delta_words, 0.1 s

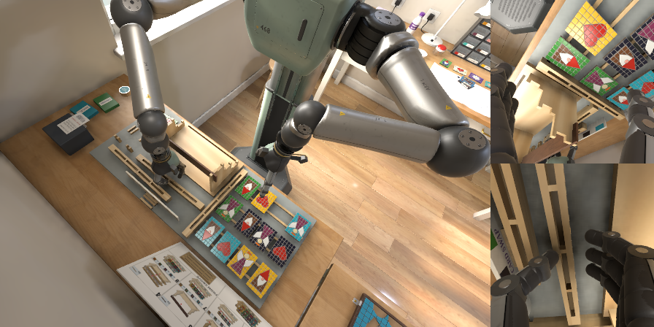R -193 827 408, 2 100 2, 61 -3 79, 31, tips 0 -25 145, 23 23 147, 0 23 147, -23 23 147. L 137 700 375, -18 98 2, -6 1 -100, 126, tips 0 76 145, 23 -74 147, 0 -74 147, -23 -74 147. Base. Camera 1742, 9 86 50, 99 -11 0

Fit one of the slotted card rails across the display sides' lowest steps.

R left 6 down 10 near 8 tipaway 1 ccw 1 open 1t500500500i500500500m500500500r500500500 L right 0t500500500i500500500m500500500r500500500 B500500500
